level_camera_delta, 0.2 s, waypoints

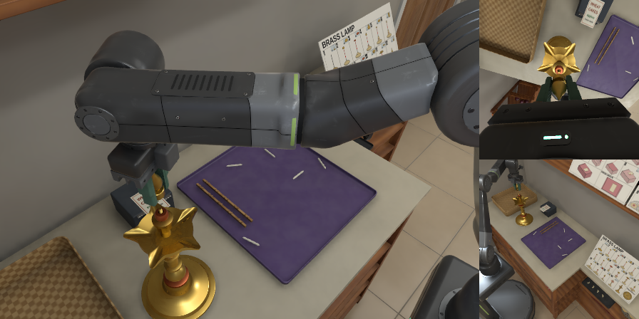R -130 473 384, 0 100 0, 37 0 93, 27. Base. Camera 835, 1 72 69, 100 -1 0

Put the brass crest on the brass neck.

R500516500500500500473
